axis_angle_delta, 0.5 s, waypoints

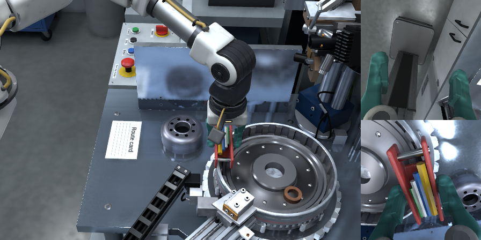R 128 -602 152, 0 -1 -100, 1 100 -1, 35. L 403 -6 274, 0 0 -100, 0 -100 0, 72. Camera -452 -528 785, 71 2 -71, 3 -100 1

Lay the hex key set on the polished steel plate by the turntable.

right position: 1.2 9.8 -5.1; rotation: 0.21 0.02 -0.98 3.6; gripper: 2.0
left position: 0.0 0.0 0.0; rotation: -0.80 -0.60 -0.04 0.1
